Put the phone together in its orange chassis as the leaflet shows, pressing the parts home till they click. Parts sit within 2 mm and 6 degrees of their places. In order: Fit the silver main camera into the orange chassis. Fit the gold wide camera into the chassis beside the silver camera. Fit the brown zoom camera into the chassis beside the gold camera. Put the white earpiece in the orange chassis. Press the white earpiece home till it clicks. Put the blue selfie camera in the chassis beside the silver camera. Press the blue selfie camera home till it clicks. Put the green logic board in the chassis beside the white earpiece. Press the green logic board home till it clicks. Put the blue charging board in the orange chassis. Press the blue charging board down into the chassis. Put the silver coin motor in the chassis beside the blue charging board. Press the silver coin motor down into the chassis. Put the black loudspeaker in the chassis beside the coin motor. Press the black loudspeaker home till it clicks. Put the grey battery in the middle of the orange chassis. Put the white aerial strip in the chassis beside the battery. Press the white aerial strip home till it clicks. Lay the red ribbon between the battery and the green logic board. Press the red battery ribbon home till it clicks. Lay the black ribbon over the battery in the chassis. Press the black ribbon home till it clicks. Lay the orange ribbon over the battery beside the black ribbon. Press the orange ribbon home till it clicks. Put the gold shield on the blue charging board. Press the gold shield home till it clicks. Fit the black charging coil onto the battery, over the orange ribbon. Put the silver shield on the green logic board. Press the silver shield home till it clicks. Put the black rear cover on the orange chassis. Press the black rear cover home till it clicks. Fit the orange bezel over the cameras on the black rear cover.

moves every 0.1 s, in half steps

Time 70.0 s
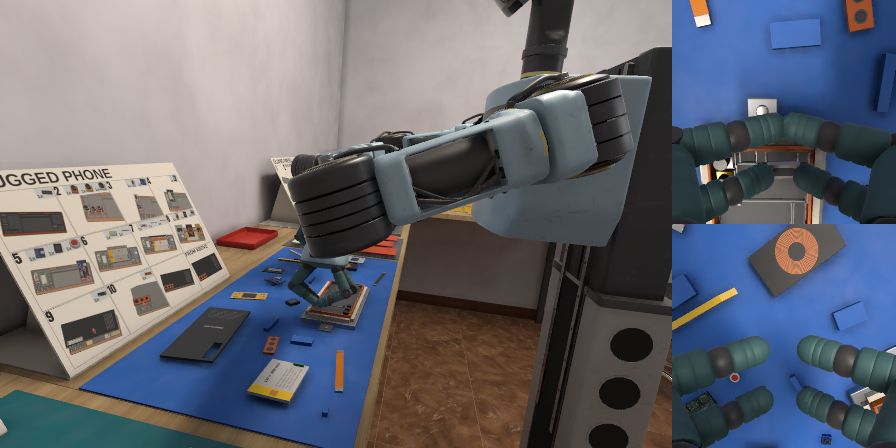C512 R495565476517597520576500435014t519485609i519515609m481515609r481485609e543500516 L498571407493596474403500524000t519505608i519494608m481486609r481514609e504513344

hold
hold
hold
L502504498
L503510496
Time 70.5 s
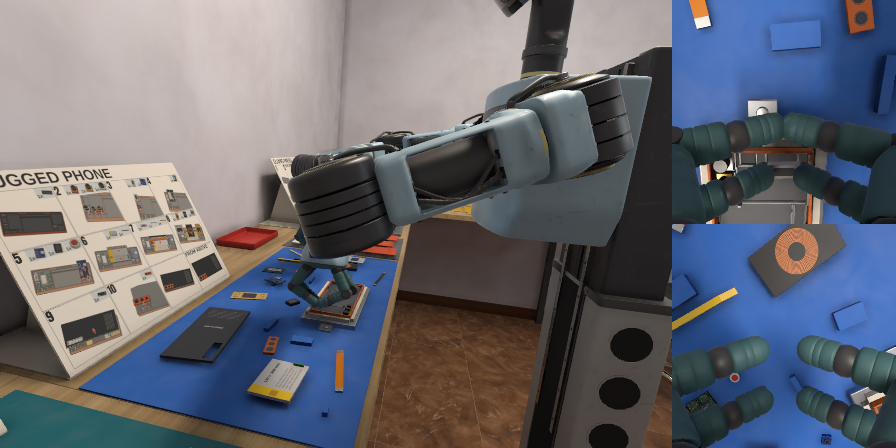C512 R495565476517597520576500435014t519485609i519515609m481515609r481485609e543500516 L498572406493596474403500524000t519505608i519494608m481486609r481514609e504513344

L503516496
L503516496
L502512498
hold
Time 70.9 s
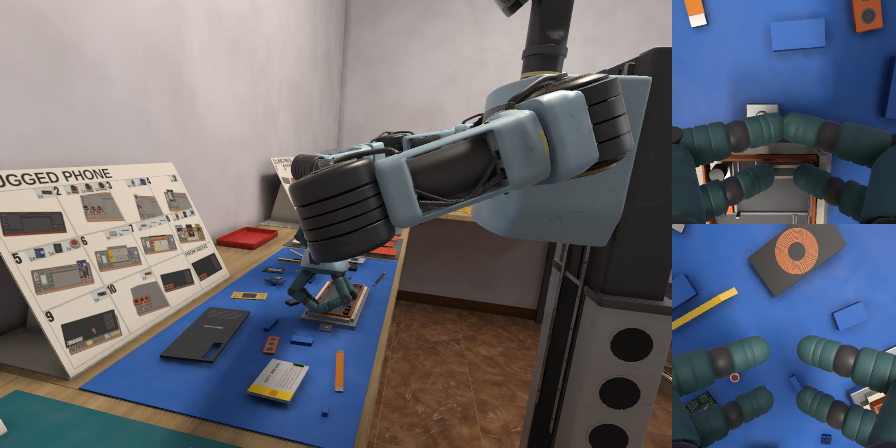C512 R495565476517597520576500435014t519485609i519515609m481515609r481485609e543500516 L498574406493596474403500524000t519505608i519494608m481486609r481514609e504514343

hold
hold
L502502498498498502500
hold
Lt500501499i500500498m500503497r500497497
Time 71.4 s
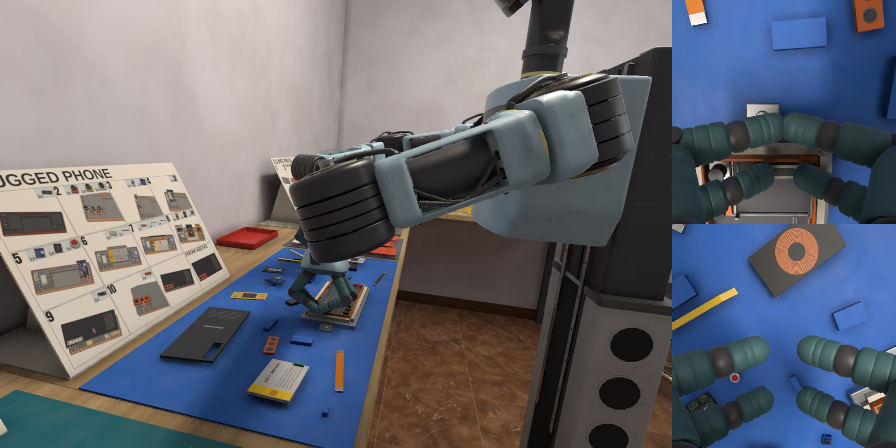C512 R495565476517597520576500435014t519485609i519515609m481515609r481485609e543500516 L498574406493596473403499523000t519505608i519494608m481486609r481514609e504514344

L502500498t500509500i500492500m500498499r500502499
L502498498t500512501i500487501m500494500r500506500
L502496498t500503501i500497501m500504501r500496501
L502494498t500498501
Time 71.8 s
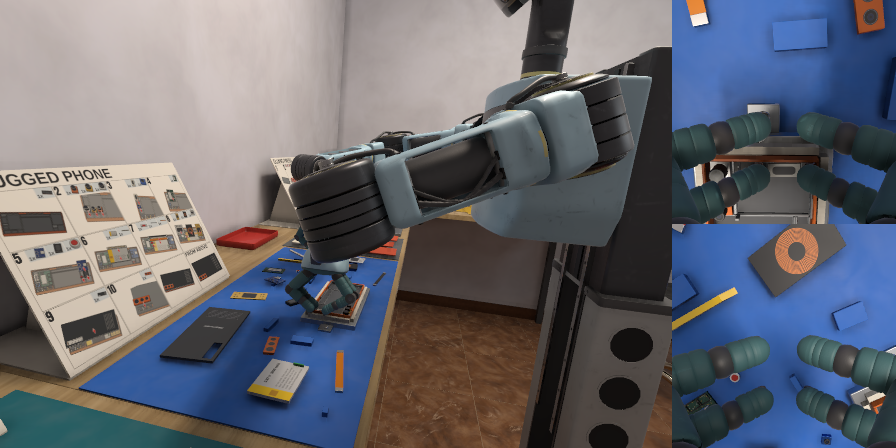C512 R495565476517597520576500435014t519485609i519515609m481515609r481485609e543500516 L498574406493596473403499523012t519514609i519486609m481485609r481515609e504514344

L502494500i500505501m500506501
L502494500
L502494500r500499500
hold
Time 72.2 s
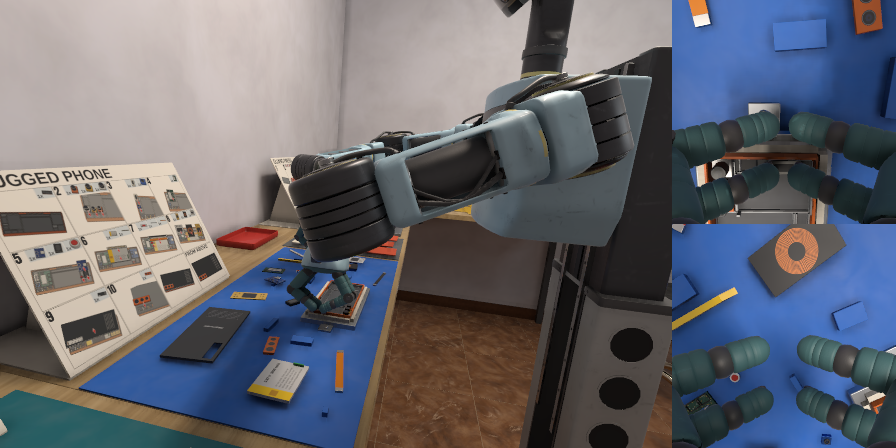C512 R495565476517597520576500435014t519485609i519515609m481515609r481485609e543500516 L498573406493596473403499523004t519510609i519490609m481490609r481510609e504514344

hold
L502500500
hold
L502504500
L502506500
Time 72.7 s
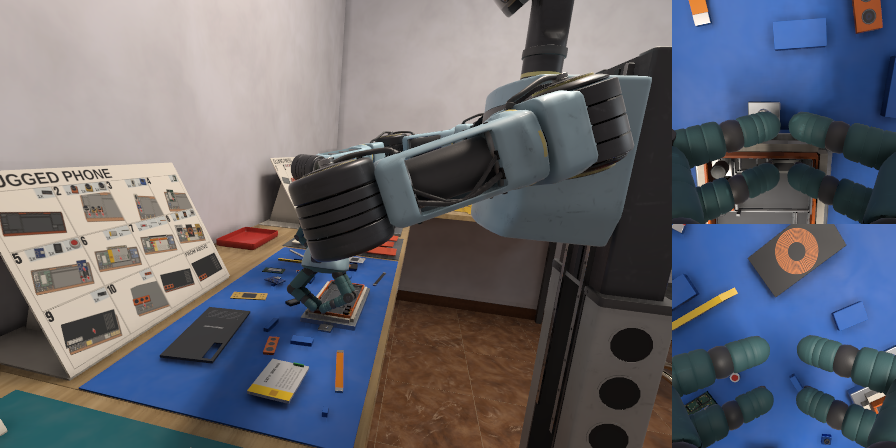C512 R495565476517597520576500435014t519485609i519515609m481515609r481485609e543500516 L498574406493596473403499523004t519510609i519490609m481490609r481510609e504514344

L500512498
L500516498
hold
hold
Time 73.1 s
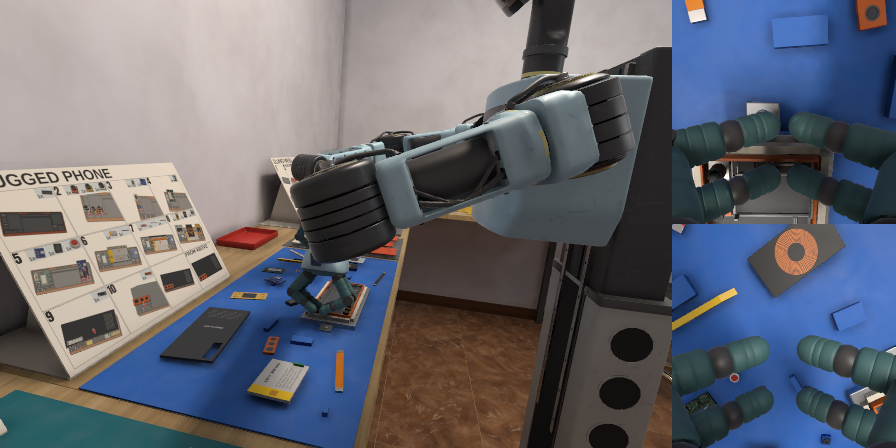C512 R495565476517597520576500435014t519485609i519515609m481515609r481485609e543500516 L498575406493596473403499523004t519510609i519490609m481490607r481510608e504515344

hold
L500508498m500499502r500501502
Lm500499503r500501503
Lm500498503r500502503
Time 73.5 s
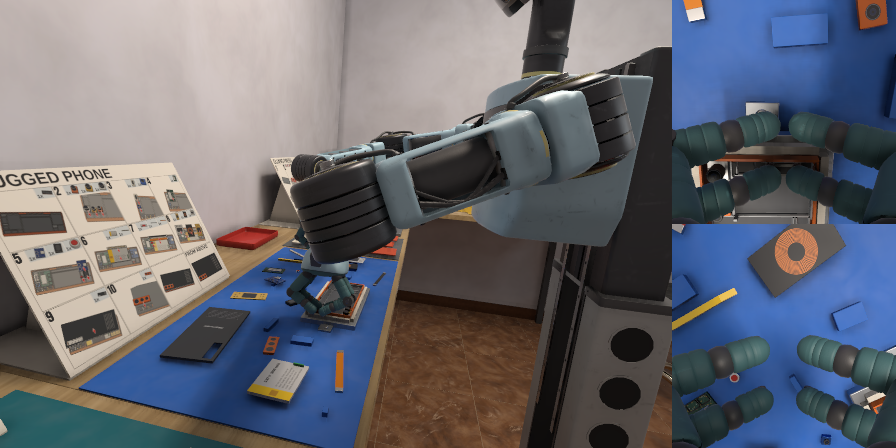C512 R495565476517597520576500435014t519485609i519515609m481515609r481485609e543500516 L498575406493596474403499523004t519510609i519490609m481491607r481509607e504515344

Lm500498504r500502504
hold
Lr500503505
L502500498
L502494498t500506500i500494500m500490505r500510505
